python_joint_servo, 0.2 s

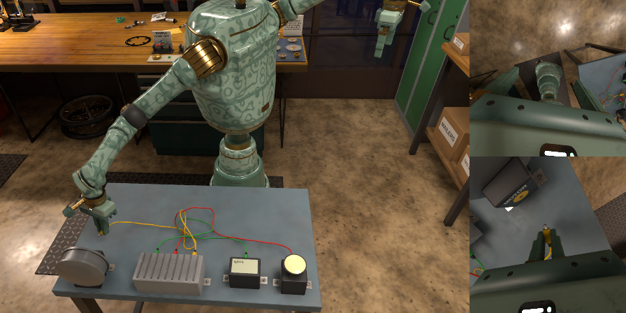R joints -44 30 72 78 81 -95 45, -41 -723 62, 3 -15 -99, -99 -14 -1, 12. L joints 126 20 -106 70 161 -120 88, 511 133 477, 0 0 -100, 0 -100 0, 110. Torso joints 435. Base. Camera 723 -1021 937, -45 61 -65, 83 56 -4
right.servo_j([-0.776, 0.516, 1.260, 1.363, 1.408, -1.662, 0.785])
right.gripper.move(0.012)
left.servo_j([2.206, 0.354, -1.850, 1.214, 2.812, -2.100, 1.536])
left.gripper.move(0.110)
torso.move(0.435)
base.move(0.000, 0.000, 0.000)

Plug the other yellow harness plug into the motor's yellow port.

right.servo_j([-0.753, 0.571, 1.246, 1.274, 1.419, -1.628, 0.575])
right.gripper.move(0.000)
